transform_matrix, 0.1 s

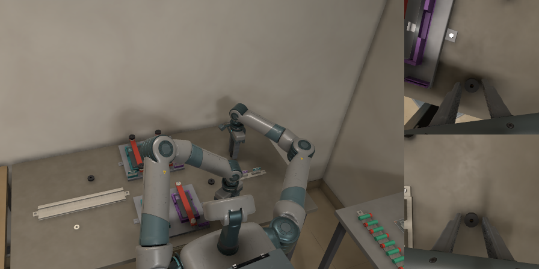R 685 -382 25, 0 0 -100, 99 -14 0, 45. L 359 -176 25, 0 1 -100, 37 -93 -1, 45. Base. Camera -544 415 1379, 68 -34 -65, -41 -91 5
right matrix: 0.136 0.991 0.001 0.685 0.991 -0.136 0.005 -0.382 0.005 0.001 -1.000 0.025; gripper: 0.045
left matrix: 0.928 0.373 -0.001 0.359 0.373 -0.928 0.006 -0.176 0.001 -0.006 -1.000 0.025; gripper: 0.045
base: 0.000 0.000 0.000

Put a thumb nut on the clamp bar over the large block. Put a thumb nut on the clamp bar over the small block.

right matrix: 0.137 0.991 0.002 0.684 0.991 -0.137 0.006 -0.382 0.006 0.001 -1.000 0.016
left matrix: 0.927 0.374 -0.001 0.359 0.374 -0.927 0.005 -0.176 0.001 -0.005 -1.000 0.016
